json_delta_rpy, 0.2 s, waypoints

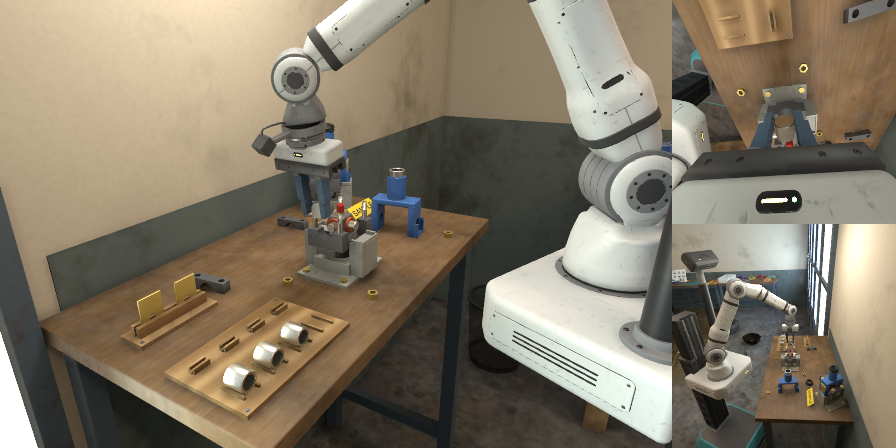R 388 367 148, 6 -16 -99, 94 34 0, 29. Base. Camera -253 770 407, 77 -53 -36, -57 -82 -2

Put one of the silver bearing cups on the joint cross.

{"arm": {"position": {"x": 2.8, "y": -1.3, "z": -22.6}, "rotation": {"roll": -0.2, "pitch": -0.1, "yaw": 1.2}, "grip": 0.00}, "base": {"forward": 0.2, "left": 0.0, "turn_left": 0.0}}
